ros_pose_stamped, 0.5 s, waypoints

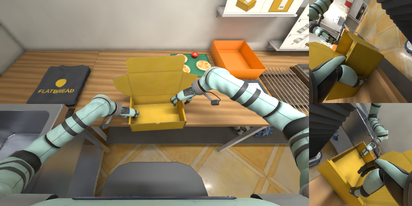R 437 -128 929, 17 2 -99, -10 100 0, 41, tips 12 13 104, 18 66 105, 4 66 105. L 411 120 841, 26 2 -97, -10 99 0, 6, tips 12 -34 104, 18 -51 105, 3 -52 104. Base. Head 0 52. Camera 99 -1 1426, 56 0 -83, 0 -100 0
right_pose: {position: {x: 0.4370, y: -0.1276, z: 0.9290}, orientation: {x: -0.050, y: 0.995, z: 0.006, w: 0.085}}
right_gripper: {position: 0.0407}
right_thumb: {thumb_x: 0.0124, thumb_y: 0.0125, thumb_z: 0.1043}
right_index: {index_x: 0.0180, index_y: 0.0657, index_z: 0.1050}
right_middle: {middle_x: 0.0036, middle_y: 0.0659, middle_z: 0.1051}
left_pose: {position: {x: 0.4112, y: 0.1203, z: 0.8414}, orientation: {x: -0.050, y: 0.990, z: 0.006, w: 0.130}}
left_gripper: {position: 0.0057}
left_thumb: {thumb_x: 0.0120, thumb_y: -0.0336, thumb_z: 0.1036}
left_index: {index_x: 0.0177, index_y: -0.0513, index_z: 0.1046}
left_middle: {middle_x: 0.0032, middle_y: -0.0525, middle_z: 0.1044}
base: {forward: 0.0000, left: 0.0000, turn_left: 0.000}
head: {pan: -0.002, tilt: 0.906}

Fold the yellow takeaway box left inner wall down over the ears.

right_pose: {position: {x: 0.4381, y: -0.1417, z: 0.8585}, orientation: {x: -0.050, y: 0.991, z: 0.007, w: 0.125}}
right_gripper: {position: 0.0404}
right_thumb: {thumb_x: 0.0123, thumb_y: 0.0123, thumb_z: 0.1044}
right_index: {index_x: 0.0179, index_y: 0.0661, index_z: 0.1050}
right_middle: {middle_x: 0.0036, middle_y: 0.0664, middle_z: 0.1058}
left_pose: {position: {x: 0.4116, y: 0.1212, z: 0.8391}, orientation: {x: -0.052, y: 0.990, z: 0.007, w: 0.133}}
left_gripper: {position: 0.0000}
left_thumb: {thumb_x: 0.0137, thumb_y: -0.0424, thumb_z: 0.1004}
left_index: {index_x: 0.0174, index_y: -0.0465, index_z: 0.1032}
left_middle: {middle_x: 0.0033, middle_y: -0.0504, middle_z: 0.1035}
base: {forward: -0.0003, left: 0.0000, turn_left: 0.000}
